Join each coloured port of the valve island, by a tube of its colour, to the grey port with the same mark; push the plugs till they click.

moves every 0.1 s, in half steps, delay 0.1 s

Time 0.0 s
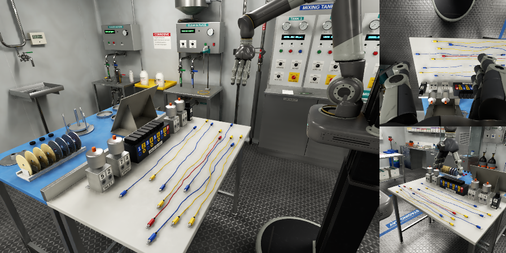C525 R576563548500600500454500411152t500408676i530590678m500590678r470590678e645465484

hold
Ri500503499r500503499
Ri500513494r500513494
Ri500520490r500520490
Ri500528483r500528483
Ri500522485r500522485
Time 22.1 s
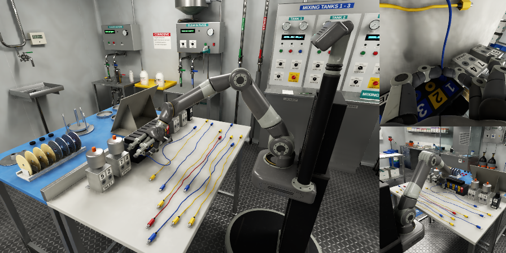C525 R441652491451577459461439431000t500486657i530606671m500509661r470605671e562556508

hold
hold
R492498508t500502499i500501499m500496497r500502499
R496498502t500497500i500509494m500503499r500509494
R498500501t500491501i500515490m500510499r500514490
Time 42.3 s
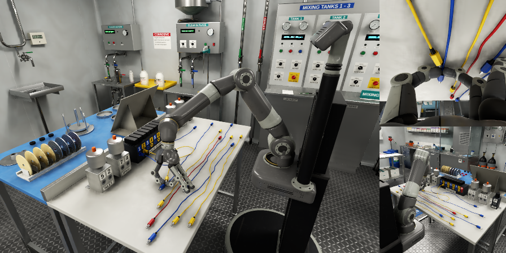C525 R473663445492594467592495462001t500485658i530621660m500510660r470622659e562554497

R500490500i500495504r500492506
R498474501i500495504r500492506
R500448504500504504500r500492505
R499426509496510502500r500495503
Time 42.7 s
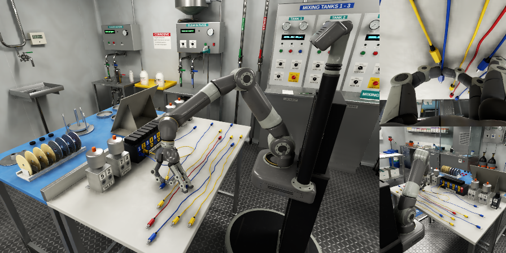C525 R473661445492594467592495462000t500485658i530613667m500509660r470613667e563553497

R499420513492520497500i500504497r500498501
R497426519489528494500r500502499
R496436521487530495500i500505496
R498442525487532495500
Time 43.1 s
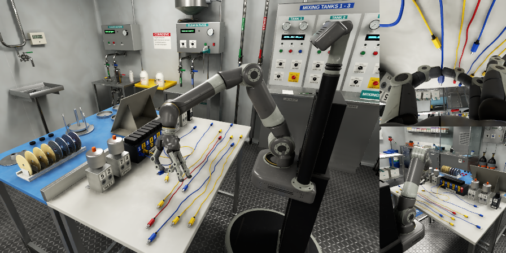C525 R473644448488592463586491450000t500486658i530612667m500509660r470608669e571548497

R498448527486532493500
R498450531486532493500t500502499
R496454536487532495500i500503498r500498501
R496456541487532495500i500502498r500497502
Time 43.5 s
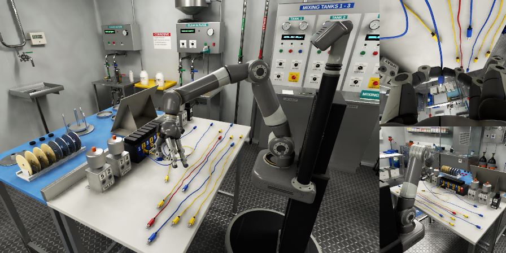C525 R472632454482589458570481431000t500486658i530612667m500509660r470610668e579545498

R495462545487532495500r500497502
R493466549487532495500i500501499
R492472553486532493500
R493480555486532493500
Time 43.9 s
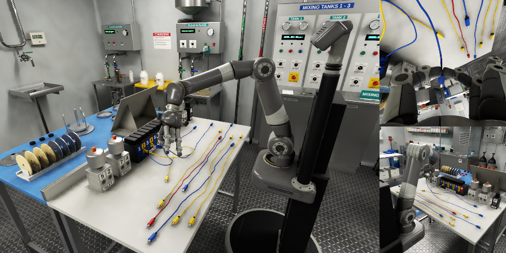C525 R471623464474585454550471418000t500486658i530609669m500509660r470607670e585543499

R492490558487532495500t500502499m500497498r500499500
R492498558487532495500
R491508556487532495500r500499500
R489516557489532494500
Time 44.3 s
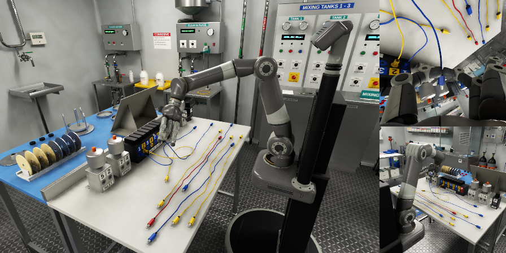C525 R469620476467582453526460412000t500486658i530610669m500508660r470605671e587542501

R490524554489532494500
R491532550487532495500
R491538545487532495500
R489540540487532495500
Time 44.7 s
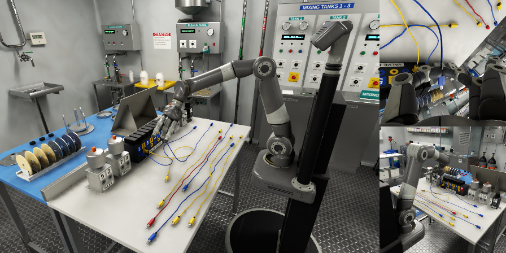C525 R466625488459579454502450413000t500486657i530610669m500508660r470605671e587542503

R489546535487532495500e490504502
R490552533489532494500
R488558527490530496500
R485564526490528496500
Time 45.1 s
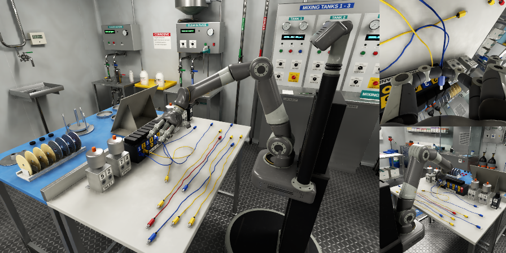C525 R463636496452576457478442421000t500487657i530610669m500508659r470605671e585543505

R482564523492520497500
R481556517497510499500
R485540511500504500500
R488522507
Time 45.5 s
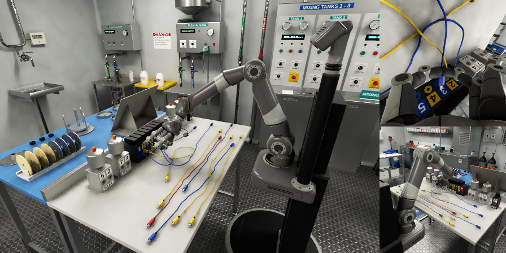C525 R459649501447575460465438429000t500487657i530610669m500508659r470605671e578547509

R493508503r500501500
Rt500501500i500505496m500497499r500503499
Ri500506496r500503498
Ri500506495r500503498
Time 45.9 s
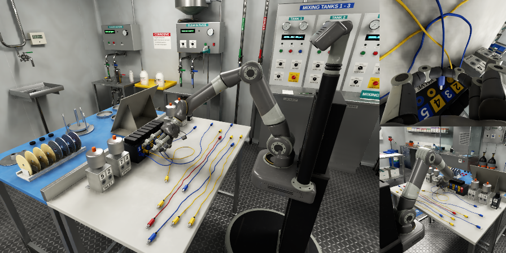C525 R458653502447575461465438429000t500487657i530610669m500508660r470607670e576548510

hold
hold
hold
R506500498
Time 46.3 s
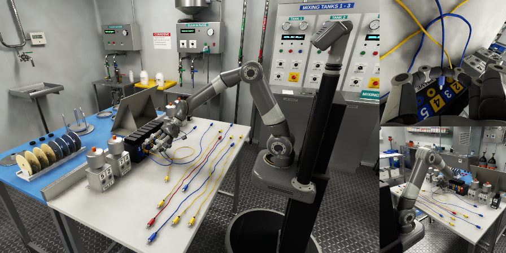C525 R458652502447575461465438429000t500486658i530610669m500508660r470609669e576548510

R509498496499498498500
R509498496497494493500
R506500499495490487500
R504500500493490488500
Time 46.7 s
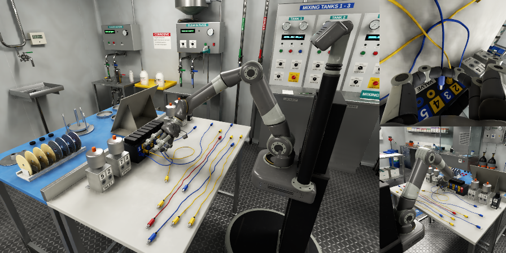C525 R459652501451576458465439429000t500486658i530610669m500508660r470609669e576548510

R506498499493490488500
R506498499496492491500
R504498498498494494500
hold
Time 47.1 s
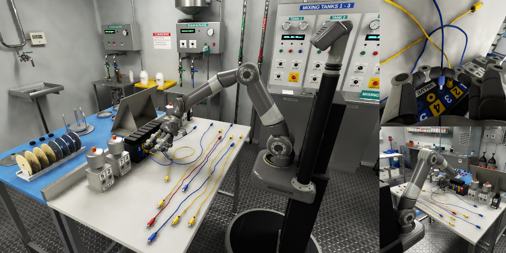C525 R461652501460578452465439429000t500486658i530610669m500508660r470609669e573551512

R500500500499500498500
hold
hold
R492502501499498498500
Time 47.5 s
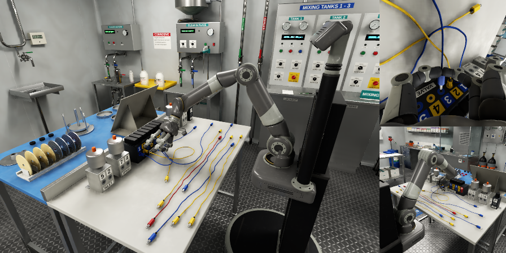C525 R461652501461578451465439429000t500486658i530610669m500508660r470609669e572551513

R484506503498496496500
R472510505495492493500
R464512507495490493500
R467510510498494494500
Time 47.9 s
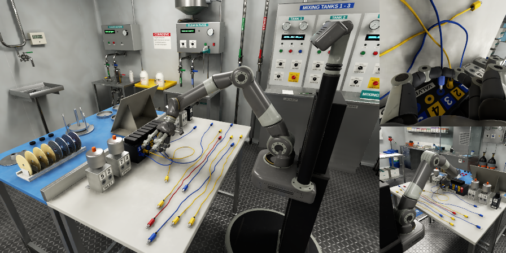C525 R456653502467578448465438429000t500486658i530610669m500508660r470609669e567555515

R477504508
R485500506
R490500507
R491500504
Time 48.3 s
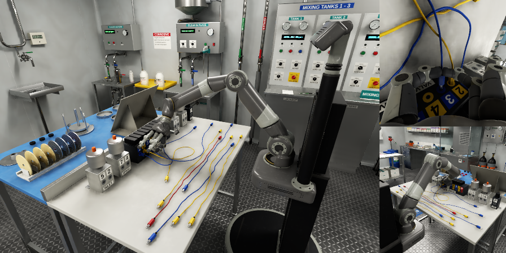C525 R452654503469579447466439429000t500486658i530610669m500508660r470609669e561560517

R491500504
hold
hold
R499498503
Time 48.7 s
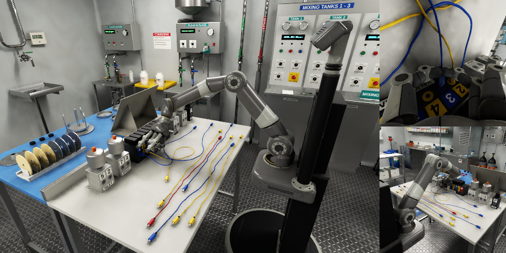C525 R450655504469579447465438429000t500486658i530610669m500508660r470609669e559561518

hold
R499498503501500502500i500506495m500497497
R498496505502506506500i500506496m500496497r500499500
R497492508504514509500i500505496r500498501
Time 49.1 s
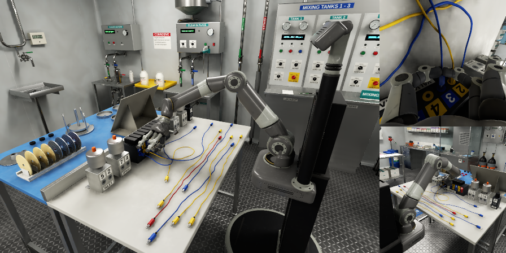C525 R450655504468579447466438429000t500486658i530610669m500508660r470609669e560561518

R498490510507516512500i500504497r500497502
R498490512507516512500
R498492512507516512500
R495492513507514512500
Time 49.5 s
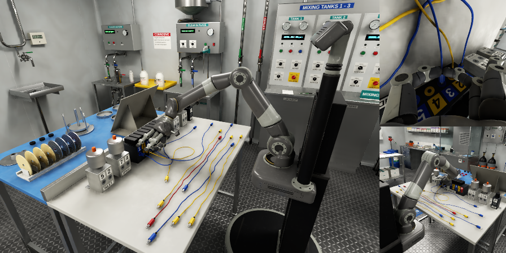C525 R450653505456578455462438431000t500486658i530611668m500509660r470607670e565556515

R491494510503508507500
R487498510t500503498i500502498m500496497r500499500
R483498512
R481498512
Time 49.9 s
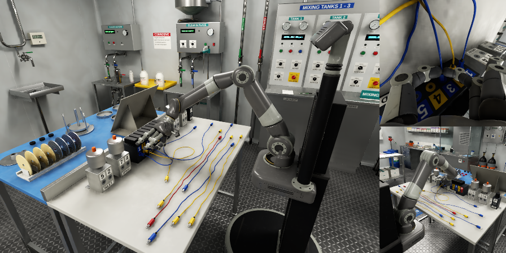C525 R449652507451576459461438432001t500486658i530610669m500510660r470605671e568554514

hold
hold
R492498506m500495498
R498498501t500499500i500506496m500499499r500503499
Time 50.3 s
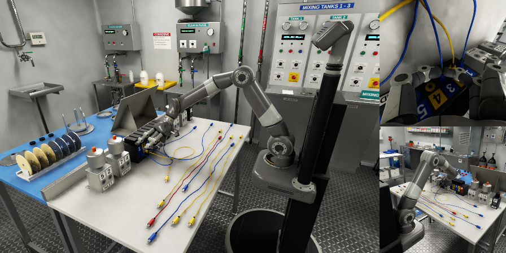C525 R448652507451576459461438432001t500486657i530608671m500510660r470605671e567554514

R500498500t500494500i500512491m500507499r500511493
R501498502t500490501i500511492m500512500r500512492
R506488504t500490502i500513489m500512501r500515489
R515474504t500491501
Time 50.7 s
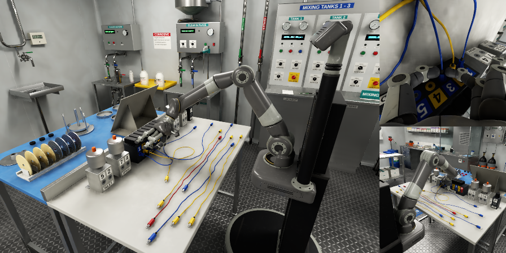C525 R448652507450576459462438431014t500480658i530616664m500517660r470615664e568554514

R526452495503498501500t500496500i500505496m500503500r500507494
R532436482504492500500i500505496
R531430454507482501500t500501500i500505496
R527436432512474503500t500501500
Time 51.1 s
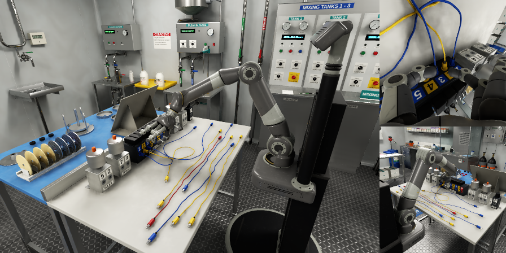C525 R454640505451577459465440428024t500474658i530623659m500522660r470624657e575549511

R523450416515470504500
R520462413515468504500
R514472411515466504500
R514478409516466506500
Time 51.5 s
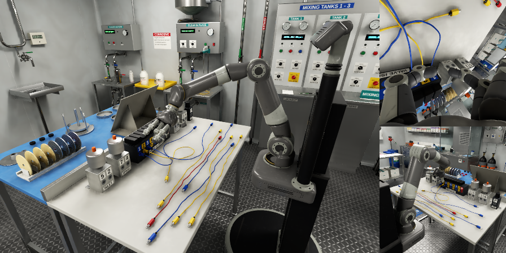C525 R459630486458580457486448416024t500475658i530625657m500522660r470624657e581544503

R514484405516466506500
R513488408516466506500
R510492407515466504500
R512498406515468504500
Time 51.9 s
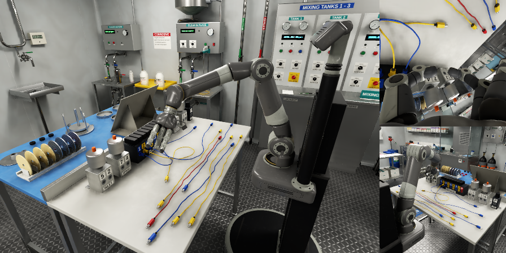C525 R462627465465583458512459410024t500475658i530625657m500522660r470624657e582543498

R512502406516468506500
R510504407516466506500
R510508407516466506500e479508470
R510512407516468506500
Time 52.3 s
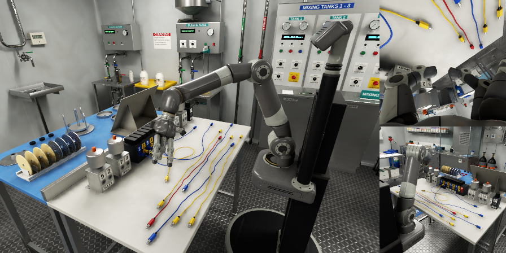C525 R465628444472587460537471412024t500475658i530625657m500522660r470624657e579544494

R512516406516468506500
R509520409516466506500
R510528411516466506500
R510534411516468506500
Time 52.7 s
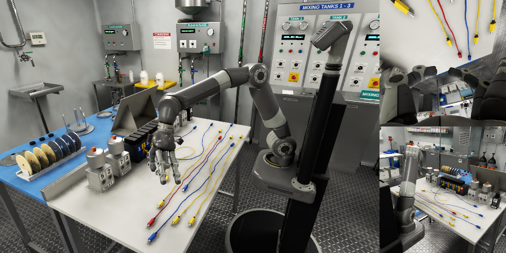C525 R467632424478591465560484421024t500475658i530625657m500522660r470624657e573547487

R510542411513470505500
R509552414513472505500
R508562431509480505500
R505566450503490503500
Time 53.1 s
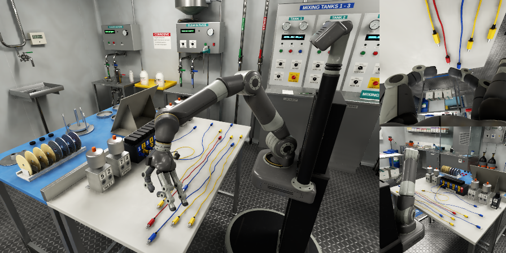C525 R470643404482594470577495436024t500475658i530625657m500522660r470624657e564553478

R502554475
R502538490500500500500
R503516497
R500504500
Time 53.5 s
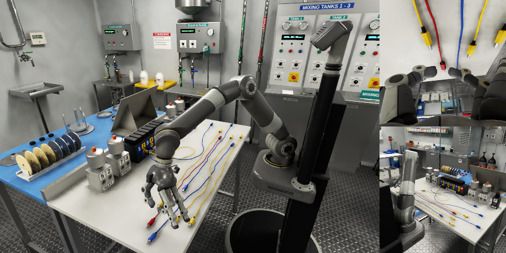C525 R470653399482594471578496438024t500475658i530625657m500522660r470624657e559557474

hold
hold
R498510496t500503500m500497500
R495522493t500502499i500498502m500497499r500498502
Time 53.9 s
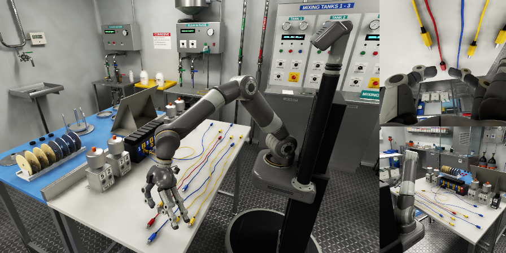C525 R470654399482594471578496438023t500475658i530625657m500522660r470624657e559557474

R494532492t500503500i500499500m500497500r500501500
R495534493t500501499i500498501m500498499r500499501
R498530494t500501500i500501499m500499500r500501499
R498524496i500501500m500498500r500499501
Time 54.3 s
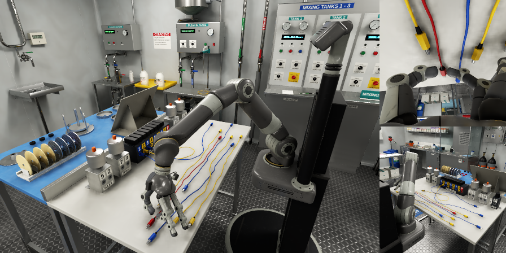C525 R469661397482594471578496438018t500478657i530623658m500519659r470624657e556560473

R499516498i500501499m500500501r500501499
R500510500t500501500i500498502m500498500r500499501
Ri500500499m500501500r500501500
Ri500500501m500501500
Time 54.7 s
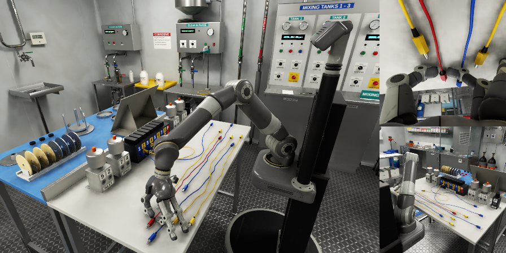C525 R469664397482594471578496438016t500479657i530625657m500518660r470624657e554561472

Rt500500501
Ri500498502
Rt500503501i500500501m500496500
Rt500504501m500495500
hold
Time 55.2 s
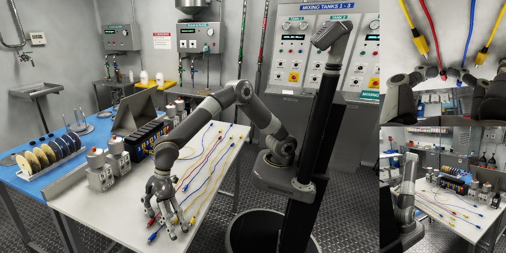C525 R469664397482594471578496438016t500479657i530625657m500518660r470624658e554562472

R502504499t500504500m500495500
Rm500495500
Rt500503500m500495500
Rt500503501m500495500
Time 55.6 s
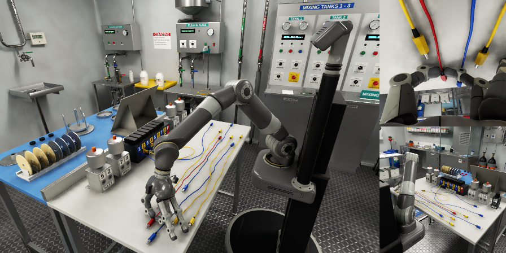C525 R469664397482594471578496438005t500484657i530625657m500512660r470624658e554562472

Rt500503501m500495500
Rt500499500m500499499
Rt500502499i500496503m500495497r500499501
Ri500493506r500495504
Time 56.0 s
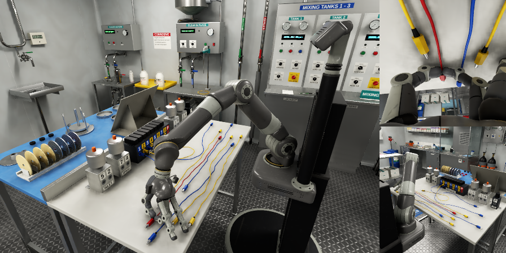C525 R469663397482594471578496438001t500485658i530625657m500509661r470624658e554561472

Ri500493506r500493506
R501502502i500493506r500493505
R502490504i500492506r500493505
R501478506r500495504
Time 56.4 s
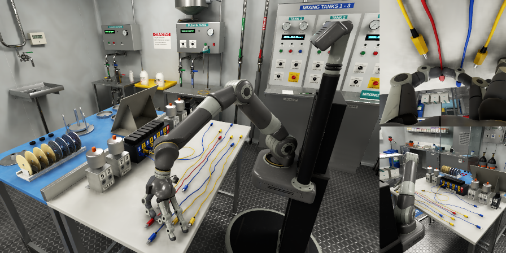C525 R469664397482594471578495438000t500485657i530623659m500509660r470618663e554562472

R501480506i500492506r500493505
R501492502i500493505m500497498r500496503
Rr500501499
Ri500496503r500501499
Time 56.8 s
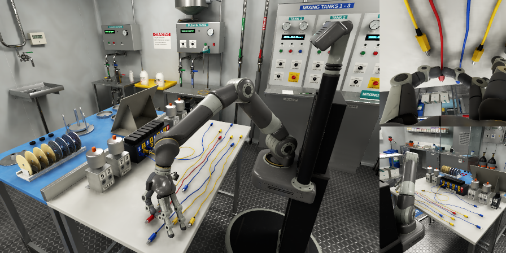C525 R469660398482594471578496438000t500485658i530613666m500509660r470610669e556560473

R502496506r500501499
R514476527m500496498r500499500
R525456553r500498501
R536454574500502500500i500499501r500497502e558454538
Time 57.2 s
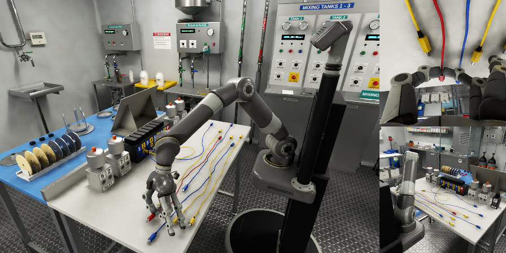C525 R470659400482594471578496438000t500485658i530609669m500509660r470611668e558558475

R541466587500502500500i500498501r500497502e567452539
R546476593500504500500t500503499i500497502m500495498r500496502
R548482597501508497500t500503498i500496502m500494497r500494503
R548486597501512497500t500504498i500494503m500493497r500493504
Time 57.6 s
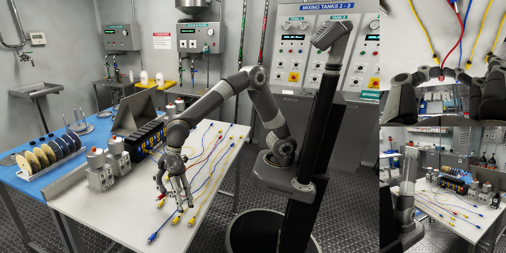C525 R479650418480594471577497436000t500485658i530607670m500509660r470607670e572548484

R545490596501514497500i500494503m500493496r500493504
R546492598501516497500t500505498i500493504m500492496r500493504
R545494596501516497500i500493503r500494503
R548496597501518497500i500494503
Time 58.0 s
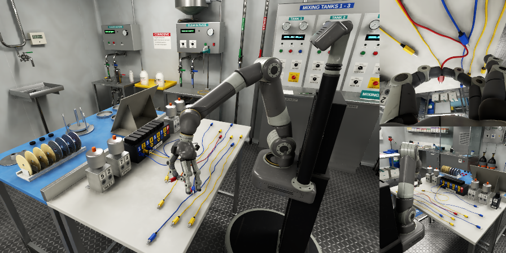C525 R489648440478594473570496428000t500485658i530601673m500508660r470599674e589541489

R546496598501520497500t500505497
R545496596501520497500
R545498596501518497500
R545498596502518499500
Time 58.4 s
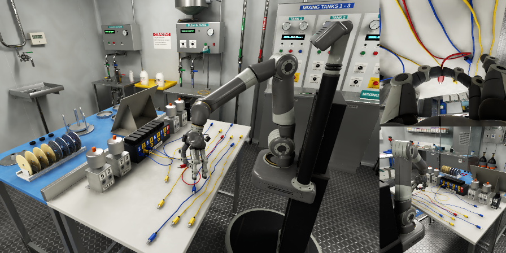C525 R500647462475594477558496419000t500486658i530595676m500508660r470596676e605537489

R546500598502518499500
R546500598501520497500
R545500596501520497500r500499500
R544500599501518497500
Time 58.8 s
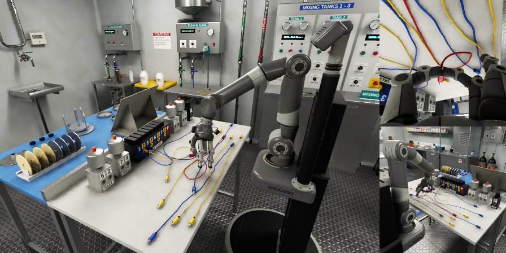C525 R510647484472594481546495411000t500486658i530595676m500508660r470596676e617536486

R544500599501518497500
R544502599502520499500
R543502597502520499500
R543502597501520497500
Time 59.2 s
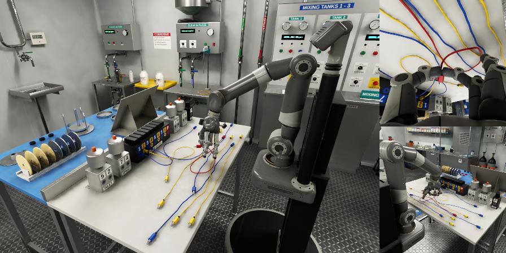C525 R520647506470594485533495406000t500486658i530595676m500508660r470594676e623537484

R542504599501518497500
R542502599504518498500
R542502598504520498500
R542502598501520497500
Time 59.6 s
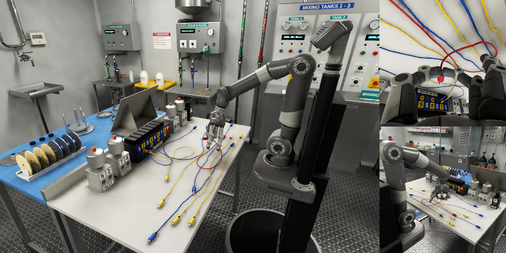C525 R530647528468594489519495402000t500486658i530595676m500508660r470595676e624537485

R540504600501520497500
R540502600502520499500m500493496
R540502598502518499500m500492496
R538502599502518499500
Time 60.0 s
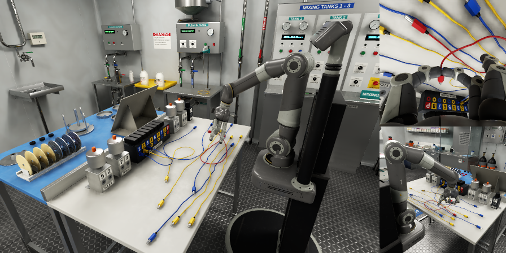C525 R539648550468595494503495400000t500486658i530595676m500508660r470595676e620536489

R536504600501520497500m500493496
R535504598501520497500t500504498
R533504593502518499500m500494497r500501500
R526502576502514499500i500502499r500502499
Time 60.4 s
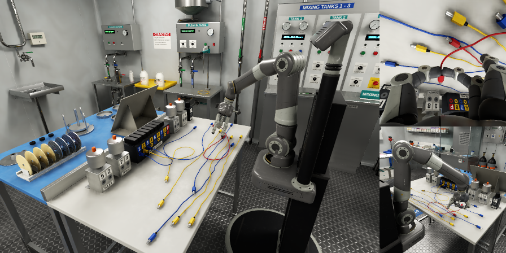C525 R547648572468595499489495401000t500486658i530595676m500508660r470595676e613537497

R518502558502512499500e489504531
R513502547502510499500i500501499
R516502552502510499500t500503498i500501499m500495497r500501500
R516502563502512499500i500505498m500496498r500505498
